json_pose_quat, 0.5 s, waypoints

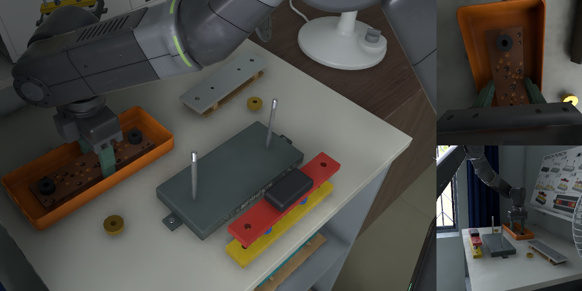R 684 157 17, 0 0 -100, -96 27 0, 56. Camera 273 478 576, 34 -59 -73, -85 -53 3
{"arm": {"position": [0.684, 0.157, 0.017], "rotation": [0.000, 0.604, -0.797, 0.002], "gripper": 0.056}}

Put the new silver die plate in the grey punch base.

{"arm": {"position": [0.685, 0.157, 0.031], "rotation": [0.002, 0.608, -0.794, 0.001], "gripper": 0.070}}
